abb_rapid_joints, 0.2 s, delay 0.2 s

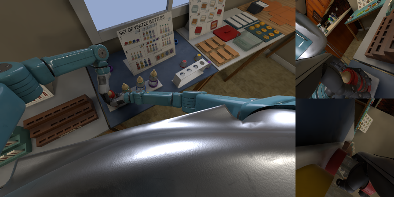R joints 35 6 -77 61 -17 14 -31, 439 154 63, 80 53 -28, -56 83 0, 20, tips 16 25 123, 21 66 123, 5 55 123. L joints 77 16 -100 65 106 -98 -138, 405 135 130, 0 0 -100, 99 -14 0, 51, tips 19 -10 125, 21 -77 126, 4 -75 125. Torso joints 412. Base. Camera 96 -15 646, 41 -10 -91, -25 -97 0
T_ROB_R: MoveAbsJ [35.4,5.6,-77.5,61.2,-16.8,14.4,-31.4], vmax, fine, tool0;
T_ROB_R: g_MoveTo 20.5;
T_ROB_R: Set_thumb [16.5,24.9,122.6];
T_ROB_R: Set_index [21.2,65.8,123.4];
T_ROB_R: Set_middle [4.8,55.0,123.2];
T_ROB_L: MoveAbsJ [76.7,15.9,-99.6,65.5,106.0,-97.9,-138.0], vmax, fine, tool0;
T_ROB_L: g_MoveTo 51.0;
T_ROB_L: Set_thumb [19.0,-9.8,124.5];
T_ROB_L: Set_index [21.0,-76.5,125.7];
T_ROB_L: Set_middle [3.7,-75.1,125.3];
Set_torso [411.8];
Set_base [0.0,0.0,0.0];

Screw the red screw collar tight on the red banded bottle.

T_ROB_R: MoveAbsJ [35.2,6.7,-77.9,63.1,-16.9,13.7,-31.2], vmax, fine, tool0;
T_ROB_R: g_MoveTo 66.9;
T_ROB_R: Set_thumb [15.2,1.8,123.9];
T_ROB_R: Set_index [21.2,93.1,124.6];
T_ROB_R: Set_middle [4.7,82.5,125.5];
T_ROB_L: MoveAbsJ [78.0,16.6,-98.8,67.2,106.6,-99.2,-137.0], vmax, fine, tool0;
T_ROB_L: g_MoveTo 70.7;
T_ROB_L: Set_thumb [15.4,-4.8,124.6];
T_ROB_L: Set_index [21.0,-88.1,125.7];
T_ROB_L: Set_middle [3.7,-89.8,125.4];
